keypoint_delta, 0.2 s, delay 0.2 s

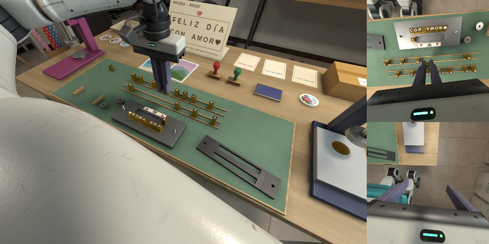R 390 140 -104, 0 100 0, 82 0 -58, 128. L -63 323 381, 0 100 1, -91 -1 41, 13. Base. Head 35 53. Camera 1179, 0 80 60, 100 0 0

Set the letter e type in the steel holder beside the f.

R500500500 L493499471519501511484501488 B500500500
